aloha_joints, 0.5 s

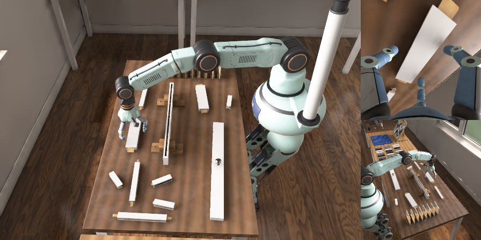R joints -13 72 36 -1 66 14, 674 157 34, 1 1 -100, 100 -1 1, 104, tips 0 -60 147, 52 30 147, -51 30 147. Torso joints 303. Base. Camera 421 1102 1097, 2 -69 -72, -100 -3 0
[-0.221, 1.260, 0.631, -0.020, 1.144, 0.236, 0.73, 0.000, -0.060, 0.147, 0.052, 0.030, 0.147, -0.051, 0.030, 0.147, 0.303, 0.000, 0.000, 0.000]

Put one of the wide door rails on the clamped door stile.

[-0.219, 1.289, 0.621, -0.018, 1.120, 0.233, 0.73, 0.000, -0.060, 0.147, 0.052, 0.030, 0.147, -0.052, 0.030, 0.147, 0.303, 0.000, 0.000, 0.000]
